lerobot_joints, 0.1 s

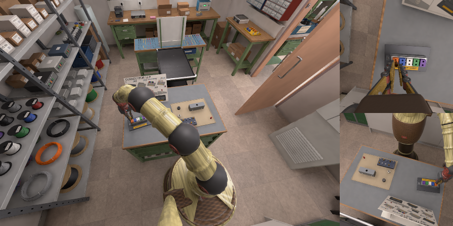R joints -35 48 23 62 0 48 21, 626 417 133, -1 -1 -100, 24 -97 1, 10. Torso joints 411. Base. Camera 48 185 1027, 52 -12 -85, -22 -98 1
{"j1.pos": -34.8, "j2.pos": 47.9, "j3.pos": 23.0, "j4.pos": 61.8, "j5.pos": 0.1, "j6.pos": 47.7, "j7.pos": 20.8, "grip.pos": 8, "t1.pos": 410.6, "forward.pos": 0.0, "left.pos": 0.0, "turn_left.pos": 0.0}

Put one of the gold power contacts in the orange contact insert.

{"j1.pos": -35.1, "j2.pos": 48.2, "j3.pos": 23.2, "j4.pos": 61.7, "j5.pos": 0.0, "j6.pos": 46.8, "j7.pos": 20.1, "grip.pos": 4, "t1.pos": 410.7, "forward.pos": 0.2, "left.pos": 0.0, "turn_left.pos": 0.0}
